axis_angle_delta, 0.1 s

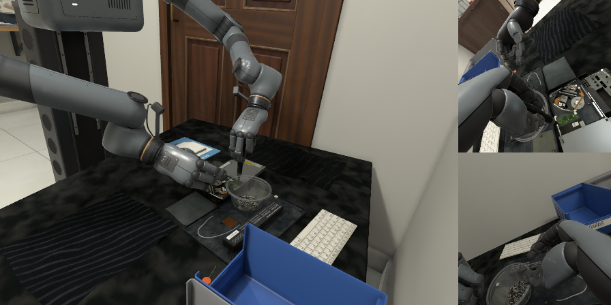R 545 -19 634, 30 81 -50, 94 -35 1, 8, tips 17 29 123, 25 64 125, 6 44 75, -13 40 67. L 521 124 617, 3 1 -100, -16 99 1, 8, tips 16 -34 123, 25 -58 124, 6 -58 124, -14 -43 56. Base. Camera 883 -469 960, -50 74 -44, 81 59 7

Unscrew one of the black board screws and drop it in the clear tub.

right position: 0.0 0.0 0.0; gripper: 0.8; thumb: 0.1 0.0 0.0; index: 0.0 0.0 0.0; middle: 0.0 0.0 -0.1; ring: 0.0 0.0 0.0
left position: 0.1 0.0 0.0; rotation: 0.00 -0.02 1.00 22.5; gripper: 0.0; thumb: 0.6 -3.7 -1.8; index: -0.2 2.0 -0.9; middle: 0.0 1.9 -1.1; ring: 0.0 0.0 0.0
base: 0.0 0.0 0.0
